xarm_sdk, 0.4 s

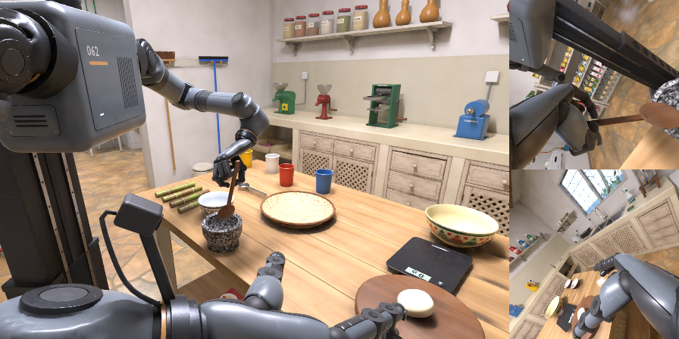R 505 -381 357, 49 84 -23, 84 -53 -16, 96, tips 17 -13 122, 29 106 123, 6 107 125, -18 107 121. L 336 145 246, 16 -42 -89, 81 57 -13, 0, tips 17 -33 108, 25 -55 110, 6 -45 64, -14 -42 57. Camera 451 -614 563, -6 94 -33, 100 6 -2
right.set_servo_cartesian([505.2, -381.1, 356.5, -145.4, -74.0, 24.2])
right.set_gripper_position(850)
right.move_thumb(16.9, -12.7, 121.9)
right.move_index(29.1, 106.0, 123.5)
right.move_middle(5.6, 107.0, 124.6)
right.move_ring(-18.0, 106.8, 121.1)
left.set_servo_cartesian([335.9, 145.2, 245.7, -171.5, 25.6, 129.1])
left.set_gripper_position(2)
left.move_thumb(17.2, -33.3, 107.6)
left.move_index(24.6, -55.1, 110.0)
left.move_middle(5.6, -44.9, 64.3)
left.move_ring(-13.5, -42.4, 57.2)

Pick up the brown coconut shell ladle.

right.set_servo_cartesian([504.9, -381.2, 356.6, -145.3, -74.0, 24.2])
right.move_thumb(16.8, -12.7, 121.9)
left.set_servo_cartesian([308.7, 139.7, 245.3, -170.5, 26.0, 112.8])
left.set_gripper_position(0)
left.move_thumb(18.2, -37.7, 105.6)
left.move_index(24.6, -50.0, 107.2)
left.move_middle(5.6, -44.9, 64.4)
left.move_ring(-13.4, -42.5, 57.6)
